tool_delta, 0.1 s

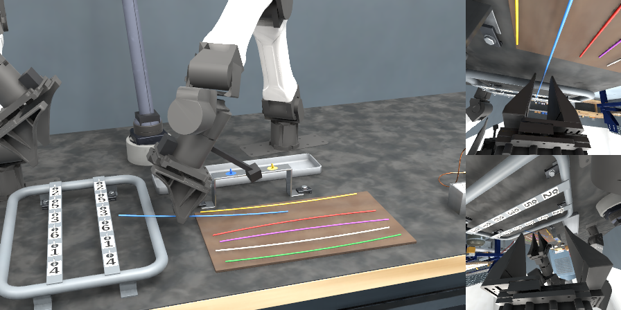R -343 394 959, 57 81 8, -3 -8 100, 75. L -95 493 907, -52 84 -13, 26 1 -97, 27. Camera 1377, -1 39 92, 100 2 0

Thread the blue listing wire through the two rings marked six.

R500500500500500500500 L508501486499499500500
